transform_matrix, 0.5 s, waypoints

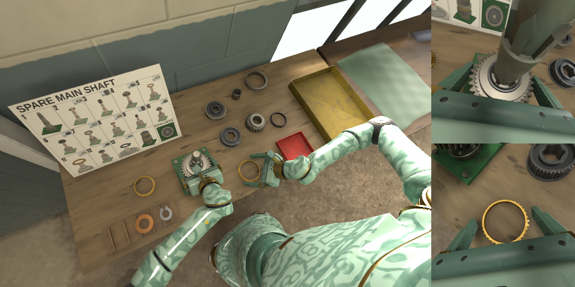R 409 -80 20, 49 41 -77, 64 -77 1, 104. L 531 97 64, 75 -13 -65, -17 -99 0, 110. Base. Camera 369 205 783, 25 -28 -93, -56 -82 10
right matrix: 0.585 0.642 0.495 0.409 0.497 -0.766 0.407 -0.080 0.641 0.007 -0.768 0.020; gripper: 0.104
left matrix: 0.637 -0.171 0.751 0.531 -0.112 -0.985 -0.129 0.097 0.762 -0.002 -0.647 0.064; gripper: 0.110
base: 0.000 0.000 0.000

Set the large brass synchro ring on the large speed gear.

right matrix: 0.584 0.643 0.495 0.409 0.497 -0.766 0.407 -0.080 0.641 0.008 -0.767 0.020; gripper: 0.075
left matrix: 0.638 -0.171 0.751 0.531 -0.112 -0.985 -0.129 0.097 0.762 -0.001 -0.648 0.063
